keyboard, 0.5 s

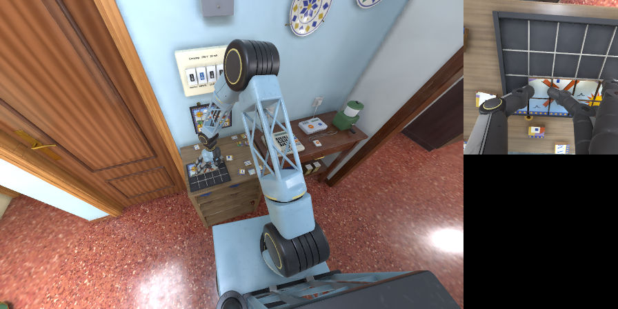R -123 855 589, 0 100 0, -95 0 -32, 24, tips 0 -24 176, 30 117 164, 0 23 178, -30 114 165. Camera 894, 0 78 62, 100 0 0

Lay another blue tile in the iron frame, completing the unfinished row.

> d29 r31 s4 z4 index 0 4 -4 ring 0 7 -6
